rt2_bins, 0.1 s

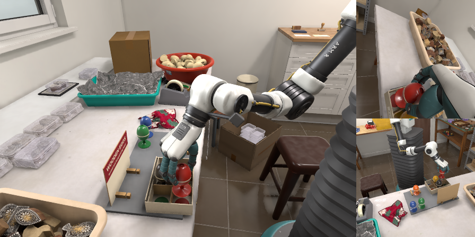R 527 -320 136, -1 0 -100, 100 8 -1, 40, tips 15 18 124, 24 73 125, 7 73 125, -11 42 56, -22 42 51. Base. Camera 759 5 546, -49 -70 -52, -81 58 -2

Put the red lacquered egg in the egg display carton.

0 128 127 127 128 128 128 187 128 128 128 128 128 128 128 128 128 128 128 128 128 128 128 128 128 128
